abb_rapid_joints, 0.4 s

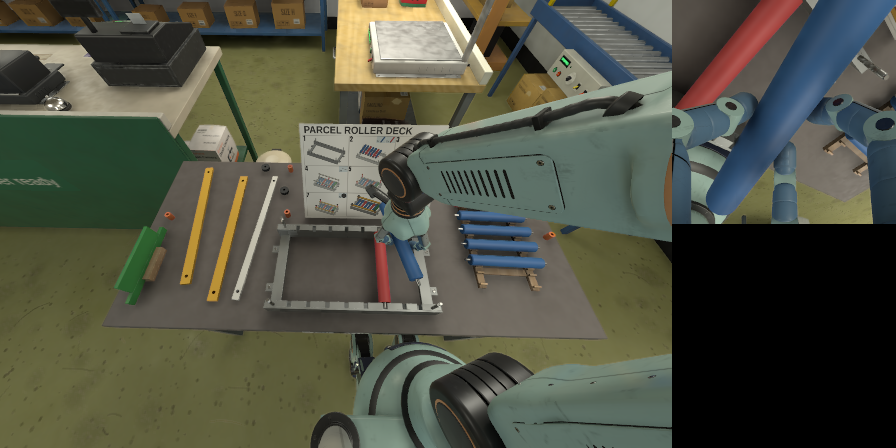R joints -22 -7 135 -21 47 111, 282 56 166, 6 -20 -98, 25 -94 21, 37, tips 0 -29 147, 20 13 146, -22 13 146. Torso joints 264. Base. Head 1 60. Camera 40 211 645, 50 1 -87, 2 -100 0
MoveAbsJ [-21.6,-7.0,134.5,-20.8,47.3,110.8], vmax, fine, tool0;
g_MoveTo 36.5;
Set_thumb [0.0,-29.4,146.7];
Set_index [20.0,13.0,145.9];
Set_middle [-21.7,13.5,145.9];
Set_torso [263.6];
Set_base [0.0,0.0,0.0];
Set_head [1.0,60.1];

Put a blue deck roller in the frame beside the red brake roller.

MoveAbsJ [-32.9,1.2,133.9,-20.2,45.9,137.1], vmax, fine, tool0;
g_MoveTo 21.7;
Set_thumb [0.0,-25.2,144.9];
Set_index [16.7,9.3,144.5];
Set_middle [-19.7,11.2,145.0];
Set_base [0.0,0.1,0.0];
Set_head [0.8,60.1];
